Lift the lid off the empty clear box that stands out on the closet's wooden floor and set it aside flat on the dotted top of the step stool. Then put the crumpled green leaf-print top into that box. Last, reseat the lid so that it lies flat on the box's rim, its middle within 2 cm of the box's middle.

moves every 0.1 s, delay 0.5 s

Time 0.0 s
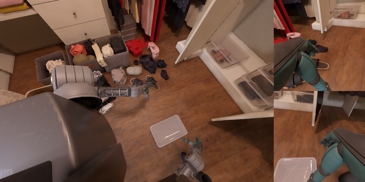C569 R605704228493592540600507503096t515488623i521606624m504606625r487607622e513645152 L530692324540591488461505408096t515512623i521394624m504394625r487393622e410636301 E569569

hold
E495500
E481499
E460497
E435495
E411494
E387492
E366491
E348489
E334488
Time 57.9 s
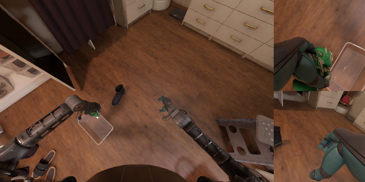C568 R545675288475596506500494600064t515507624i521586625m504587625r487587622e618625193 L413680275451585479422447466067t515491625i521404626m504415626r488410622e366604209 E500569

B503496528
B502497522
B501498516
B501499510
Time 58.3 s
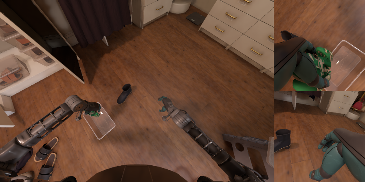C568 R545675288474596506500494600064t515507624i521586625m504587625r487587622e618625191 L413680275451585479422447466067t515491625i521404626m504415626r488410622e366604211 E500569

hold
hold
hold
hold
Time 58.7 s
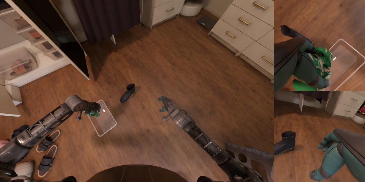C568 R545675288474596506500494600064t515507624i521586625m504587625r487587622e619625193 L413680275451585479422447466067t515491625i521404626m504415626r488410622e366604209 E500569

hold
hold
L499505500500504500500
L499513500500510501500
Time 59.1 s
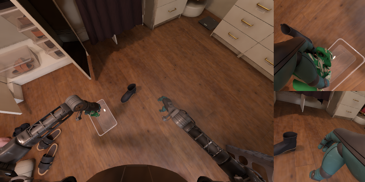C568 R545675288474596506500494600064t515507624i521586625m504587625r487587622e619625193 L413680275451585479422447466067t515491625i521404626m504415626r488410622e366604209 E500569

L498524499501518502500
L498533498501525502500
L497541497501531503500
L496545498501534503500
L495546498501535503500
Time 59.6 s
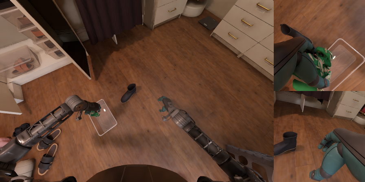C568 R545675288474596506500494600064t515507624i521586625m504587625r487587622e619625193 L413681275451585480422447468067t515491625i521404626m504415626r488410622e366604209 E500569

L494546498501535503500
L494546498501535503500t503475497
L494546497501535503500
L494545498502534502500
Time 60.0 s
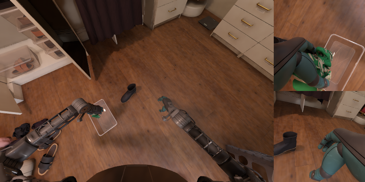C568 R545675288474596506501494600064t515507624i521586625m504587625r487587622e619625193 L411696275444583502417444500067t515491625i521404626m504415626r488410622e370611211 E500569

L494545499501531502500
L495546499501523502500
L498546500501515501500
L500546499500508500500
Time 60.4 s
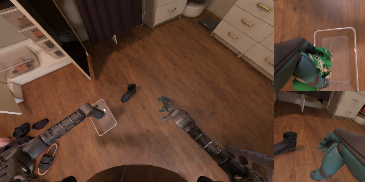C568 R545675288474596506501494600064t515507624i521586625m504587625r487587622e619625193 L409715275449580530430441539067t515491625i521404626m504415626r488410622e375617212 E500569

L500546500
L500544499500500500500
L501540500
L501533499
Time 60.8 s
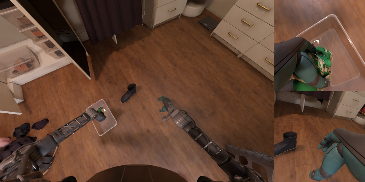C568 R545675288474596506501494600064t515507624i521586625m504587625r487587622e619625193 L407735275462579549451438562067t516491625i521404626m504415626r488410622e381624215 E500569

L500526499
L499517500t501475497
L500510500
L500505500
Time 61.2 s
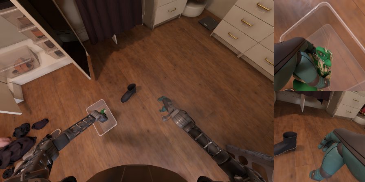C568 R545675288474596506501494600064t515507624i521586625m504587625r487587622e619625193 L407752275464579550454438564067t516491625i521404626m504415626r488410622e390631218 E500569

hold
hold
hold
L499501500
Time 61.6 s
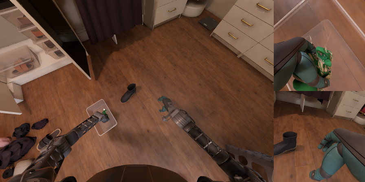C568 R545675288474596506501494600064t515507624i521586625m504587625r487587622e618625193 L407763275464579550454438564067t516491625i521404626m504415626r488410622e400637222 E500569

L499503500
L500505501
L500506500
L501506500
L501506500
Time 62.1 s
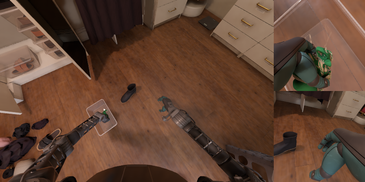C568 R545675288474596506501494600064t515507624i521586625m504587625r487587622e619625193 L407764275464579550454438564067t516491625i521404626m504415626r488410622e401637222 E500569

L500505500
L500505500
L500506500
L500506500
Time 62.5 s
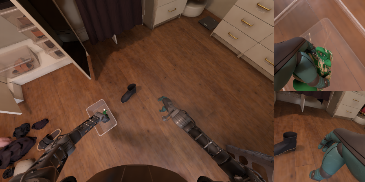C568 R545675288474596506500494600064t515507624i521586625m504587625r487587622e619625193 L407767275464579550454438564067t516491625i521404626m504415626r488410622e404638224 E500569

L500506500t500475497
L500504500
L500502500
hold
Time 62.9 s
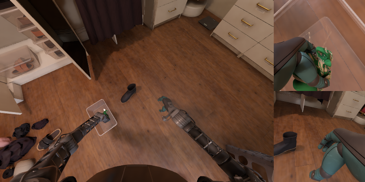C568 R545675288474596506501494600064t515507624i521586625m504587625r487587622e619625193 L407769275464579550454438564067t516491625i521404626m504415626r488410622e407639225 E500569

hold
hold
Lt501487500i499508501m500501500
Lt501500500i500501500m500501500
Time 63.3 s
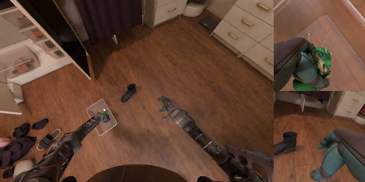C568 R545675288474596506501494600064t515507624i521586625m504587625r487587622e619625193 L407771275464579550454438564067t515491625i521404626m504415626r488410622e410640226 E500569

Lt500502500i500498500m500498500r500498500
Lt500503500i500496500m500496500r500495500
Lt499511500i500491498m500484500r500490500
Lt500514499i500486494m500480498r500490500
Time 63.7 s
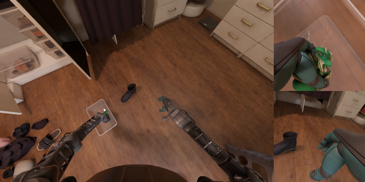C568 R545675288474596506501494600064t515507624i521586625m504587625r487587622e619625193 L407771275464579550454438564068t515492625i521404626m504414626r488410622e410640227 E500569

Lt500514497i500490495m500483497r500492500
Lt501509497i500494497m500492498
L500499499t500502499i500502501m500501500r500498500
L502498497t500498501i500506504m500505501
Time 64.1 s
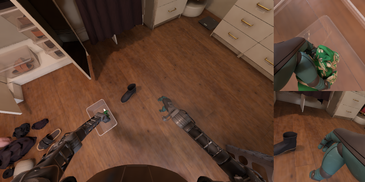C568 R545675288474596506500494600064t515507624i521586625m504587625r487587622e619625193 L407771275464579550454438564078t515497625i521399626m504410626r488407622e410640226 E500569

L504495493i500509504m500505501
L507491489t500497501
L508488487
L510485486500499500500
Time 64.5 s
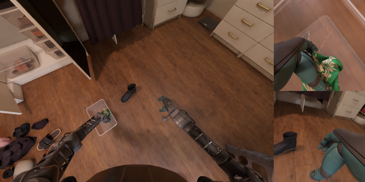C568 R545675288474596506500494600064t515507624i521586625m504587625r487587622e619625193 L407771275464579550454438564096t515513622i521388621m504391624r488396622e410640226 E500569

L509478489499497499500
L506469493498493498500
L501460499497489497500
L497453504496486496500
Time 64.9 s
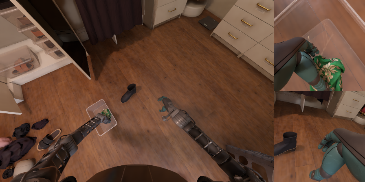C568 R545675288474596506500494600064t515507624i521586625m504587625r487587622e619625193 L410768271464579550454438564096t515509624i521397625m504396625r488396622e404639221 E500569

L496448508496484495500
L497447509496482494500e473478493
L500451510496479493500t500486501i500514501m500512500r500511500e479481493
L504456512497475493500
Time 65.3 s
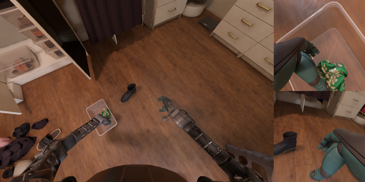C569 R545675288474596506500494600064t515507624i521586625m504587625r487587622e619625193 L413756267462581545447441561096t515509624i521397625m504396625r488396622e392633215 E500569

L509460514499469492500t500488500i500512500m500512500r500511500
L512464515500465490500t500491499i500510499m500512500r500511500
L513466515501463490500t500498500i500502500m500502500r500507500
L513467516501463490500t500485499i500509500m500506499r500507500
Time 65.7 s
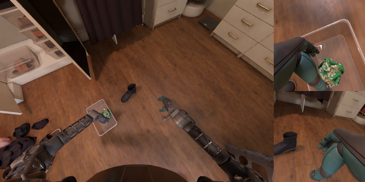C568 R545675288474596506500494600064t515507624i521586625m504587625r487587622e619625193 L412734270459586530429449548091t515506624i521401625m504399625r488399622e381624212 E500569

L514468515501463490500t500496500i500502500m500501500
L513468515501463490500t501487499i500508500m500505500
L513468515501462490500t500504500i500499500m500502500
L513467515501462490500i500498500
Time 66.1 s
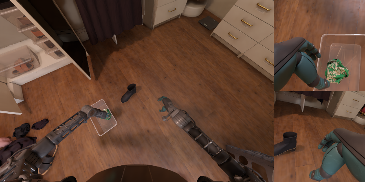C568 R545675288474596506500494600064t515507624i521586625m504587625r487587622e619625193 L415721274460591513410458514063t515492624i521415625m504414625r488413622e378620210 E500569

R498500503500500499500t500503500i500498500m500499500r500496500 L516468514502463490500
R494500507499500498500t501512500i500493500m500497500 L520469515502464491500e514515481
R488500512498500496500t500505500i500498500m500499500 L527471516503465493500
R483500518498501494500t501513499i500493500m500495500 L534473518505465494500
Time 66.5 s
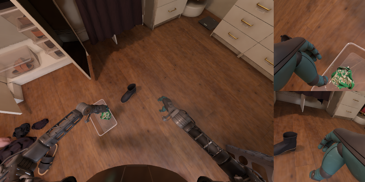C568 R545675288474596506500494600064t515507624i521586625m504587625r487587622e619625193 L422707280471595495411471464048t516482624i521421625m504417625r488417622e375618205 E500569

R479500523498501492500t500496500i500501500m500498500 L539473520506465495500
R477500524498501492500t500495500i500501500 L540473520506466496500
R477500524497500492500 L540474519506468496500
R479500522497500493500 L538476518505470497500
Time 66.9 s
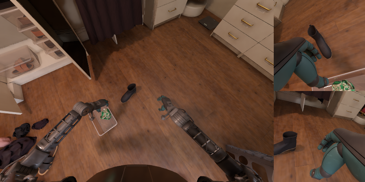C569 R543675290476597505500495600055t515514624i521582625m504585625r487583622e617626195 L430694286489599487439483423055t515488624i521418625m504418625r488417622e378620199 E500569

R483500518498500494500 L531480515504475497500
R488500513499500496500 L522486510503483498500
R492500507500500498500 L512493504502490499500
L504497501
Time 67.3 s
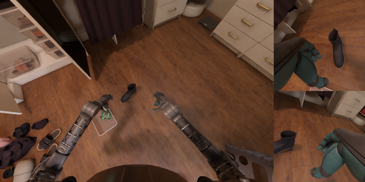C568 R534675299487599502501498600055t515513624i521582625m504583625r487583622e606636206 L446683295500600493483493402055t515488624i521418625m504418625r488417622e396635194 E500569

R499500499
hold
hold
hold
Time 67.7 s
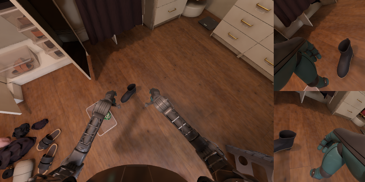C568 R528675306494600499501501600056t515511624i521582625m504583625r487583622e595641216 L458676300506600500514499401055t515488624i521418625m504418625r488417622e416645196 E500569

hold
B500499497
B501499493
B502498488
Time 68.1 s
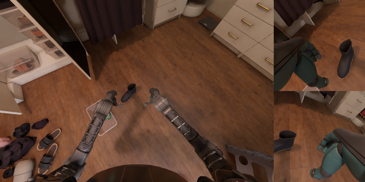C569 R528675306494600500501500600056t515511624i521582625m504583625r487583622e595641217 L458675301506600500516499401055t515488624i521418625m504418625r488417622e419645197 E500569

B502496483
B503495477
B504494472
B505493468
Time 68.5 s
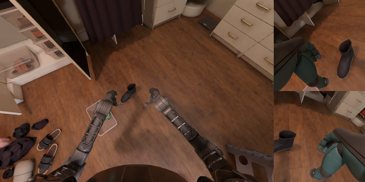C569 R528675306494600500501500600056t515511624i521582625m504583625r487583622e595641218 L458675301506600500516499401055t515488624i521418625m504418625r488417622e419645197 E500569

B506492463
B508490458
B509489453
B511487449
